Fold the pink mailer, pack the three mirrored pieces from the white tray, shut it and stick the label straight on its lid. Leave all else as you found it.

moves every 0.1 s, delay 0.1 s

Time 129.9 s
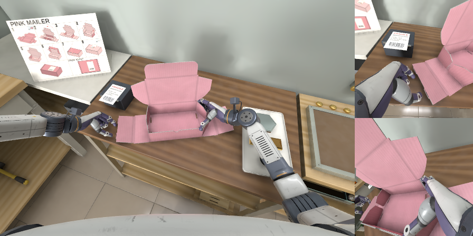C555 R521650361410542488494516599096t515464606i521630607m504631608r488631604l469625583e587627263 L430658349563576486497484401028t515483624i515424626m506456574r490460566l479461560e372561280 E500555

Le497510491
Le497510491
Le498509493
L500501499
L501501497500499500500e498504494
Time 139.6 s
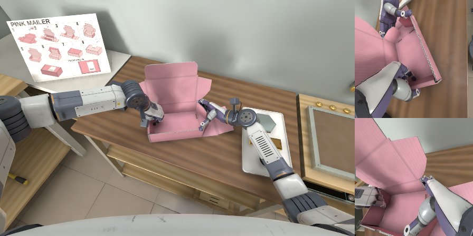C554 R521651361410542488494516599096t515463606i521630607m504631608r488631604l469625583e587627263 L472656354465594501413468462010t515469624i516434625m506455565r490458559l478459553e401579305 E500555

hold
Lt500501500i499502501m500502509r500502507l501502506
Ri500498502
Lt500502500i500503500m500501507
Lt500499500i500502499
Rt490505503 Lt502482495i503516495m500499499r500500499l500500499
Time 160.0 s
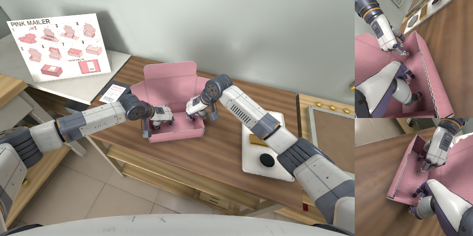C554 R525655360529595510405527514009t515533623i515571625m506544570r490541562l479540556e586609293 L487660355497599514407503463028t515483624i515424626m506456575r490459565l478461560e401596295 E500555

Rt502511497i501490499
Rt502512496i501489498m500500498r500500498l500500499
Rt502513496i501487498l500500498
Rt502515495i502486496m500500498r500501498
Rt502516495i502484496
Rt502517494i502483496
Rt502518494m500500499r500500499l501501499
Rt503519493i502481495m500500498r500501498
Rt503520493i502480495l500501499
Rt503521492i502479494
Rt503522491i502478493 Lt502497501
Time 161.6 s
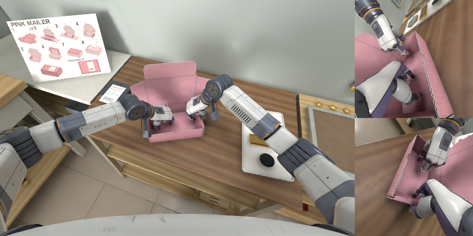C554 R525655360528595510405527514005t515536623i515568625m506544565r490542558l478541553e586609293 L487660355497599514407503463028t515483625i515424626m506456575r490459565l478461560e400596295 E500555

Rt503522491i502482494
R497502501499500497500t501508497i500494498
R495502501499501495500t500499500i499503500
R496502501499501496500t500497500i500505501 Lt503496500
Rt500498500i500506501
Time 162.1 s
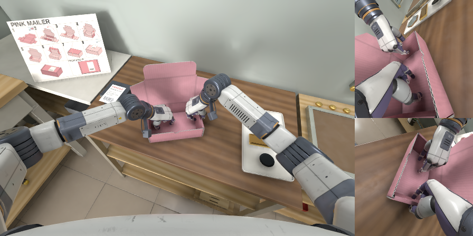C554 R525655360532594510406530514005t515534623i516565624m506544565r490542558l478541553e585609294 L487660355497599514407503463028t515483625i515424626m506456575r490459565l478461560e400596295 E500555

R498502501500500499500i500503501 Lt503496499
R498503502i500498500
R498504502t501501500
R499504501
Rt502503499
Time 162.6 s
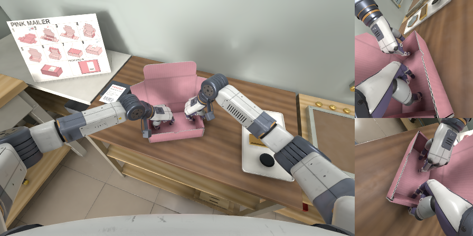C554 R525656360534594509406532515011t515530624i516568625m506544565r490542558l478541553e584609295 L487660355497599514407503463028t515483624i515424626m506456575r490459565l478461560e400596295 E500555

hold
Rt502504499
hold
R499502501t501498501i500498501m500499509r500498508l501498507
Rt500497501i499497501
R500502501i500496500
Rt500501500i500498499 Lt503496501
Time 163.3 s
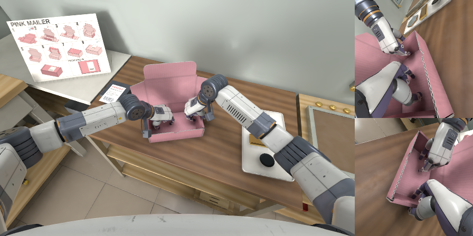C554 R525656360534594509406532515012t515528624i515567626m507543572r490541564l479539558e584609295 L487660355497599514407503463028t515483624i515424626m506456575r490459565l478461560e400596295 E500555

Rt502515496i502486496m500501499r500500499l500500499
Rt503529490i504473490m500500497r500500497l500500497
Rt505538483i507463482l501500497
Rm500500497r500500497
Rt505535483i505474486m500500497r500500497l501501497
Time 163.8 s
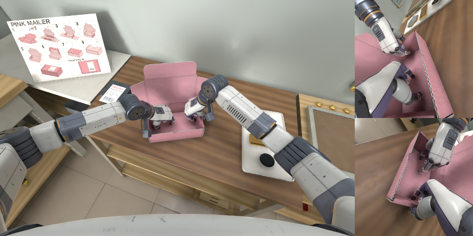C554 R525656360533594510406532514002t515532623i516557623m507543571r490541563l479539557e584609295 L487660355497599514407503463028t515482625i515424626m506456575r490459565l478461560e400596295 E500555

R501501502t505536483i504480489m500500497r500501497
Rt506535482m500500497
R501502502t506534483i504478488m500500497r500501497l500500498
Rt506532484m500500497l500500498
hold
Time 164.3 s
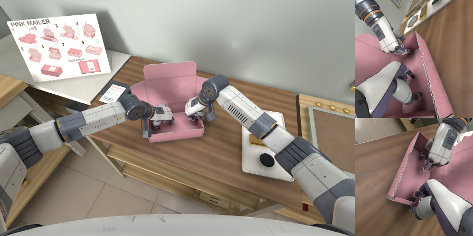C554 R525656360533594510406531514000t515534623i517554622m507544568r490542560l479540554e585609294 L487660355497599514407503463028t515482625i515424626m506456575r490459565l478461560e400596295 E500555

Rm500500497r500501497l500501498
Lt503497499
hold
R501501502500501500500t506530486i504480490m500500497l500501499
R502498502501500506500t505523490i502487494
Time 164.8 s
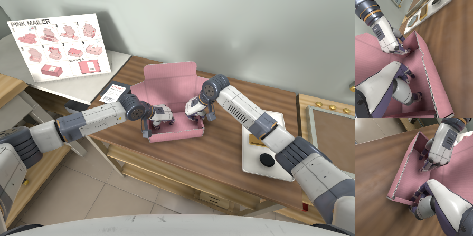C554 R525656360533594509406531514000t515534623i517554622m507545566r490543556l478541551e585609294 L487660355497599514407503463028t515482624i515424626m506456575r490459565l478461560e401596295 E500555

R504495502502498514500t505518493i501492497
R504495502502498517500t505515495i501496499
R504498502502499515500t504513496i500499500
R502503502501499511500t503512496i500501500 Lt502499501
R502508501500499508500t502510497i499502500
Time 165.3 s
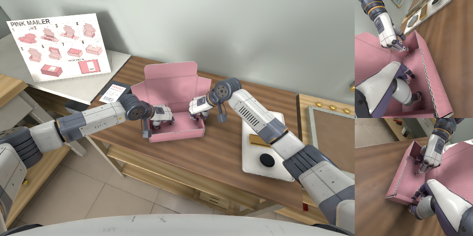C554 R526655360510599513401509512002t516533623i517554623m507547562r490543556l478542550e591612288 L487660355497599514407503463026t515481623i515424626m506456575r490459565l478461560e400596295 E500555

R502513501t502510497
R502517501t500509497i500498499 Lt503500501
R502520501t500509497 Lt503501501
R503521500t500509498i500499500 Lt504502501
R504521500 Lt504503501
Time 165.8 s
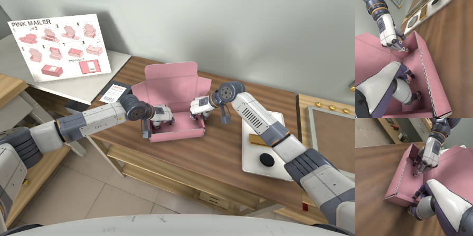C554 R525656362506599515401504511005t516529624i517553622m507546560r490543556l478542550e591613288 L488661356498599515407503464025t514480624i515424626m506456575r490459565l478461560e401596296 E500555

R505519500498500501500
R505514499498500502500 Lt504504501
R505508499498500503500
R504504499498500504500 Lt505505501
R503502500
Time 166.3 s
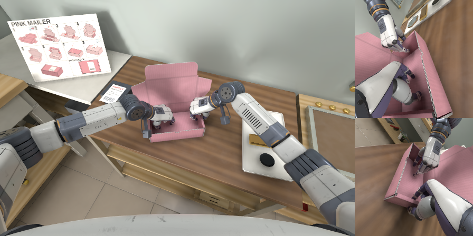C554 R525656361505599514401503511006t514529624i517554623m506546560r490543556l478542550e591613287 L488660355498599515407503464026t515481624i515424626m506456575r490459565l478461560e401596295 E500555

R503502500499500503500 Lt504504501
Lt504504501
Rt501511497i500498500
hold
hold
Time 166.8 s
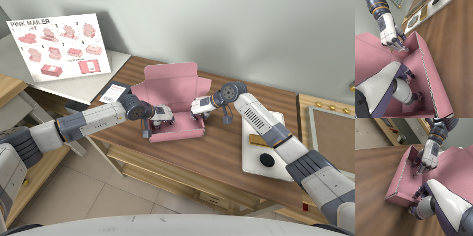C554 R525655360502599514401500511004t514531624i517554623m507547562r490543556l478542550e592613286 L488660355498599514407503464027t515482625i515424626m506456575r490459565l478461560e401596295 E500555

R502503501500500502500
R502501501500500504500t502506498i500503500m500498503r500499502l500499501
R502500501t501498500i499512502m500497508r500499503l501498505 Lt503504500
R501499501t501491500i498518502m500497510r500498508
R501497501t501489501m500499506r500498505l501499507 Lt503504500
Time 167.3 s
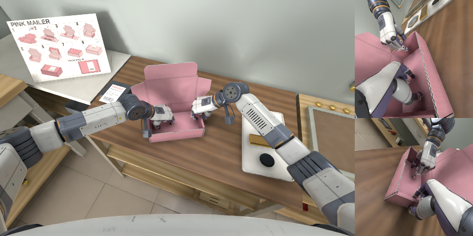C554 R525654360498599514401497511006t515531624i516560624m507544566r490542558l478540553e592613285 L488660355498599514407503464028t515482624i515424626m506456575r490459565l478461560e400596295 E500555

R500494501i499509501m500500504r500499503
R499489501t500496500i500503500m499500505r500500502l500500504
R499484501m499500503r500500502
R500484501m500500503 Lt503504501
R499487501r500500502
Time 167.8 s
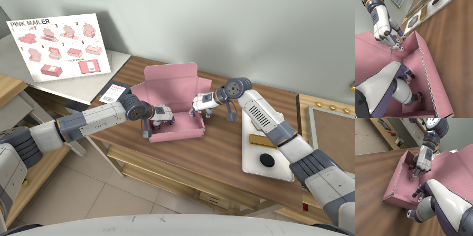C554 R526648360498599514401497511022t515521624i515572625m506543574r490541564l479539560e593612286 L488660355498599514407503464028t515483624i515424626m506456575r490459565l478461560e401596295 E500555

R499493501
Rr500499501
hold
Lt503504501
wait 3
R499501501 Lt503504501
hold
hold
R502485502 L498499498
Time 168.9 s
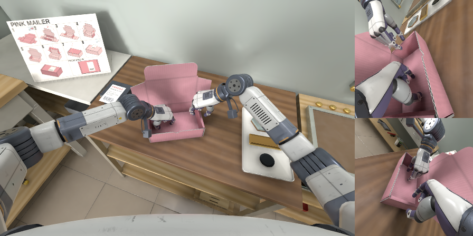C554 R525645360498599514401497511022t515521624i515573625m507543574r490540566l479539560e594611287 L488660355498599514407503464028t515483624i515424626m506456575r490459565l478461560e400596295 E500555

R508472502500501500500 L500488498
R527479501499506501500 L501472500
R547497499497511501500 L501459500t498498500e491483505
R558506499497514501500 L501451500t497497499e491479507
R560508500497514501500 L501452500e492479507
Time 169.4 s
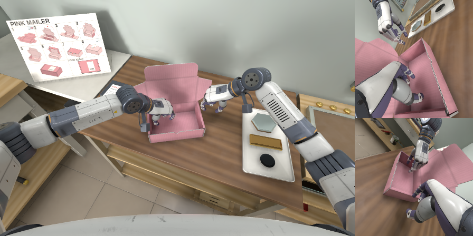C555 R540638360499599512402496522022t515521624i515573625m507543574r490540566l479539560e601608284 L488647354498599514407504463031t517485625i515424626m506456575r490459565l478461560e398592295 E500555

R558508500497514501500 L500471500t499498499
R558507500497514501500 L499490500
R557507500497514501500
R558507500497515500500
R558507500497514500500
